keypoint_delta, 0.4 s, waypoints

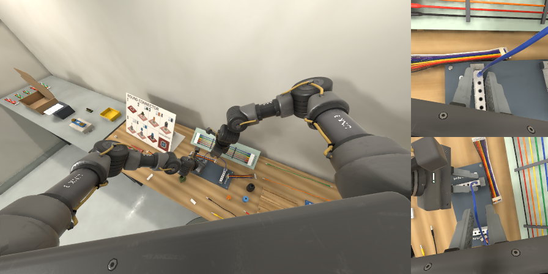R 45 652 372, -25 96 12, 44 0 90, 20. L -14 780 384, 42 76 49, 76 0 -65, 20. Base. Camera 829, 0 80 59, 100 0 0

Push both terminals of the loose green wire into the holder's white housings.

R511480494501500500501499500 L489488483499502500499501500 B500500500
